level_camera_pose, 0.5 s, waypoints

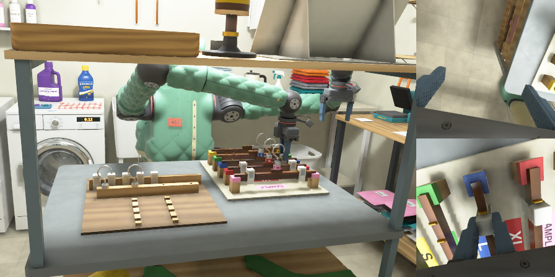R 310 417 1343, 0 100 0, 26 0 -96, 20. L 541 291 1505, 0 100 0, -97 0 -26, 110. Base. Camera 500, 1 26 97, 100 -5 0
R577604586500600500526500404020 L635573626500600500403500474110 B500500500

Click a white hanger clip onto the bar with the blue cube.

R578604585500600500526500404001
